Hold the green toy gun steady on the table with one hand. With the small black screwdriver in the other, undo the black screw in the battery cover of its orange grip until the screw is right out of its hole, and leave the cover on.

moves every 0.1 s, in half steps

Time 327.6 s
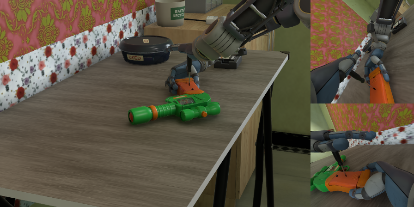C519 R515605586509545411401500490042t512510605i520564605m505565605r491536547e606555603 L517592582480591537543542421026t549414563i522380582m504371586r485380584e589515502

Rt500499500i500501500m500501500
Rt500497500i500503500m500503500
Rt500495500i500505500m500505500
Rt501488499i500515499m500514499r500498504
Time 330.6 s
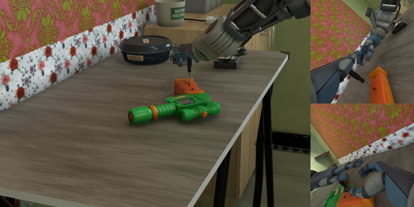C519 R518587595491514401400500509035t513515605i520563606m505562606r492534556e616549612 L517592582480591537543542421025t547413563i522380581m504371585r485379582e589515502

R510490475488506501500t500502500i500499500m500499500r500500499
R508494475494504500500r500501500
R506494475m500502500r500500501
R502494472m500501500
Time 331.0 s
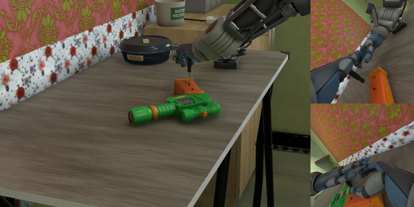C519 R519585589489510401401500511033t513516605i520562606m505562605r492534556e619546614 L517592582480591537543542421025t547413563i522380581m504371585r485379582e589515502

R498496466
R498496466
R498496470
R498496474
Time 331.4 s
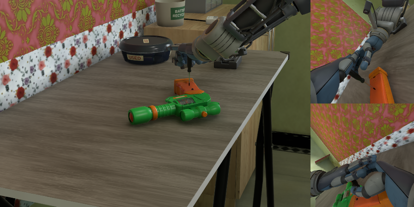C519 R518585583489510401401500511034t513516605i520562606m505562605r492534556e619544613 L517592582480591537543543421025t547413563i522380581m504371585r485379582e589515502

R498496478 Li501499500
R501498484 Li501500500
R501498488
Li500501501
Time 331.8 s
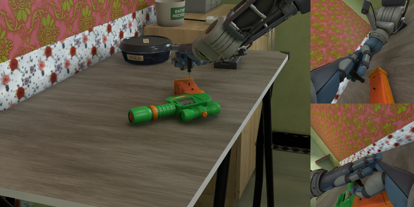C519 R518585579489510401401500511034t513516605i520562606m505562605r492534556e619543613 L517592582480591537543542421025t547413563i523380581m504371585r485379582e589515502

hold
hold
Rt500505500i500494500m500495500
hold
Rt500505500i500494500m500495500
